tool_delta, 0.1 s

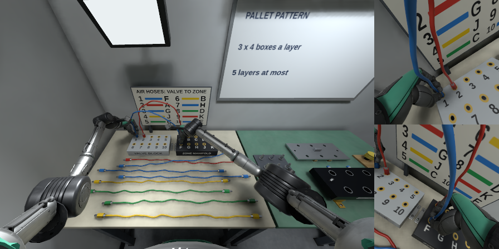R -36 536 491, -20 98 -1, -8 -1 100, 5, tips 16 33 124, 23 51 125, 6 54 125, -10 41 61, -22 40 55. L -319 536 548, 19 98 1, -8 2 -100, 1, tips 14 -40 124, 24 -53 125, 7 -59 126, -10 -43 56, -22 -42 51. Base. Head 0 40. Camera 618, 0 65 76, 100 0 0

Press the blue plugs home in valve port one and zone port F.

R495500516502499501495t499507499i500500500m500496499r500499500l500500500 L497502514497500500499t502484494i498508497m499512495r500500500l501501500 B500500500
